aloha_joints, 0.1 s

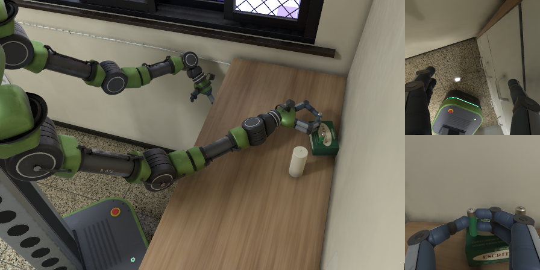R joints 0 38 57 70 -11 24, 916 -273 945, 87 -50 -3, -50 -86 -5, 8, tips 0 -13 128, 12 12 130, -12 13 130. L joints 7 38 44 42 -72 95, 715 224 658, 6 -2 -100, 39 -92 4, 126, tips 0 75 145, 12 -74 147, -12 -74 147. Torso joints 492. Camera 241 -862 1869, 24 59 -77, 90 -44 -5
[0.122, 0.668, 0.773, 0.739, -1.249, 1.665, 1.00, 0.000, 0.075, 0.145, 0.012, -0.074, 0.147, -0.012, -0.074, 0.147, 0.003, 0.660, 0.991, 1.223, -0.189, 0.416, 0.07, 0.000, -0.013, 0.128, 0.012, 0.012, 0.130, -0.012, 0.013, 0.130, 0.492]

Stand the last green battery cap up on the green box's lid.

[0.123, 0.667, 0.773, 0.739, -1.249, 1.665, 1.00, 0.000, 0.075, 0.145, 0.012, -0.074, 0.147, -0.012, -0.074, 0.147, 0.007, 0.667, 0.961, 1.264, -0.195, 0.318, 0.00, 0.000, -0.007, 0.125, 0.012, 0.007, 0.127, -0.012, 0.008, 0.128, 0.492]
